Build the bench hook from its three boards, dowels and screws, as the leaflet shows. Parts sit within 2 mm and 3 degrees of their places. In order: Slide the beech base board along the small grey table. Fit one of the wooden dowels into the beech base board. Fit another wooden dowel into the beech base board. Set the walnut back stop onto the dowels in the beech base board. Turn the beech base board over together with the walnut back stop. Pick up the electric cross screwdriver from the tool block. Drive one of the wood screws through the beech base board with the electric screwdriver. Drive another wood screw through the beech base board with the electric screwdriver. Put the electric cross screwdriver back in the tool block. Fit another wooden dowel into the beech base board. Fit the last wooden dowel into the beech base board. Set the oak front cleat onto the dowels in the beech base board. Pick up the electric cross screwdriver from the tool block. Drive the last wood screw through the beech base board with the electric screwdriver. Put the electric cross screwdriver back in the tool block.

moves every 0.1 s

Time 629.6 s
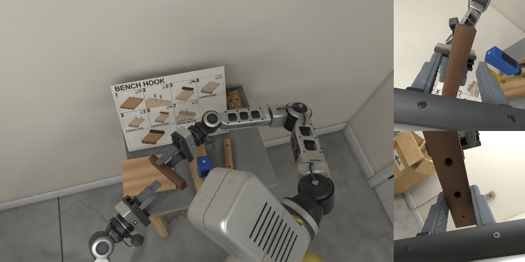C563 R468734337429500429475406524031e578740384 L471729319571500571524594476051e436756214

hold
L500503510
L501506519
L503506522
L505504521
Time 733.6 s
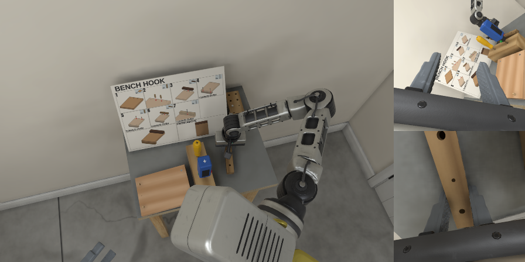C563 R527805383500600500400500495027e592722384 L438732281559500581528594480052e447741177

R497449497497499503500 L533496536e497535523
R495451493495498506500 L532496536e497533527
R492451489491496510500 L531496537e494524528
R488451486488495514500 L531496536
R487452484487494516500 L528497533
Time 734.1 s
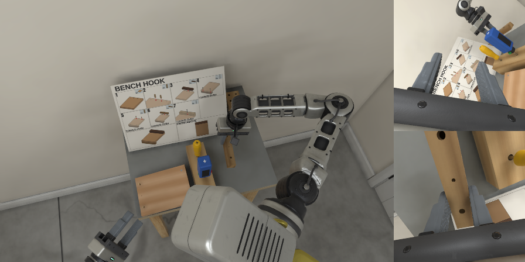C563 R522778378482597485402481490027e603720379 L455729301559500581528594480049e443755191

R487452483487494516500 L524497528
R487451483487495516500 L517499521
R485452483487495516500 L512500515
R483456482487494516500 L510500513
R480461481487494516500 L509500512
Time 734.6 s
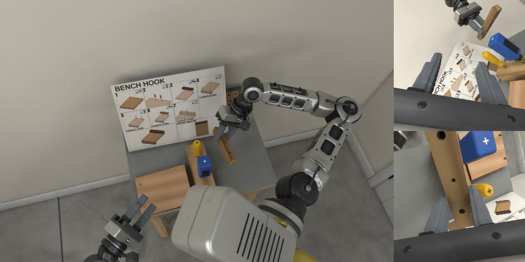C563 R514752368458581460414450488027e607720376 L463729311558500581528594480049e440758200

R475467479487495516500 L509500512
R471472477487495515500 L508500511
R467479476487494515500 L505500507
R463484475488495516500
R459489473488495516500
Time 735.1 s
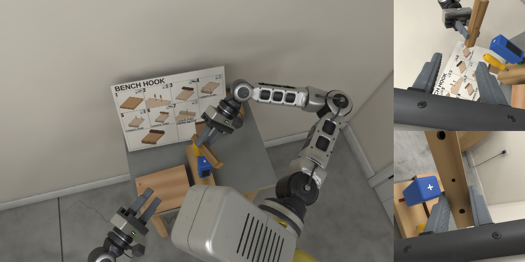C563 R497740355443554439434425495027e601718380 L466729315558500581528594480049e439758204

R457492472488495516500e470493513
R457494472487495515500
R458494473488495515500
R462496476489496514500e463512512
R466496479490496512500e466524508
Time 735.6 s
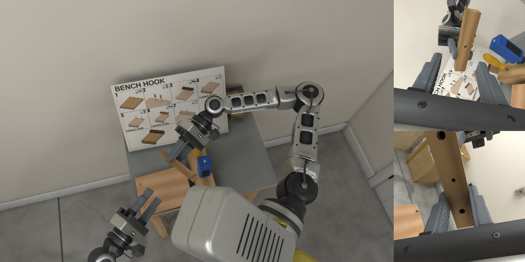C563 R474737340439523424456411508027e581718388 L466729315558500581528594480049e439758204

R467495479490496512500e464536505
R463494476489496514500e457546500
R466495478490496513500e461543496
R481497488494498507500e479524496
hold
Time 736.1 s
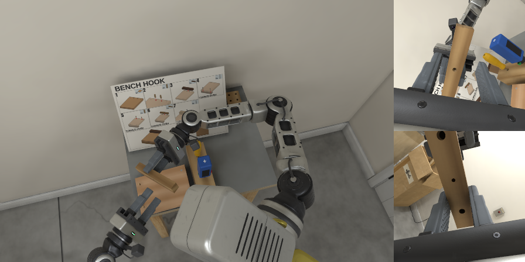C563 R459734331442500419472406520027e563737388 L466729315558500581528594480049e439758204

hold
hold
L498503510
L497505519
L499505522
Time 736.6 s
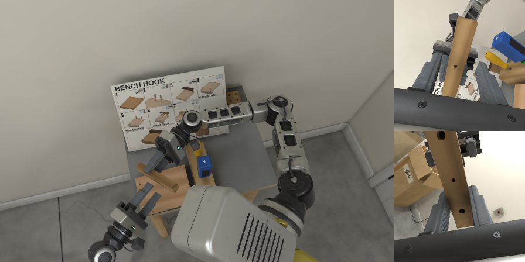C563 R460734331442500419472406520027e563737388 L466730320558500581528594480049e438759208

L501503521500499500500
L506502520
R500500500 L510501518
L508500511
hold
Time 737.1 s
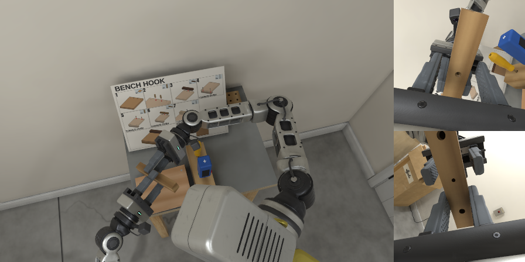C563 R460734331442500419472406520027e563737388 L469731329558500582528594480049e437760218

hold
L499500499500500500460
L500500500500500500460
L500500500500500500462
L500500500
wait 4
R500500500500500500523
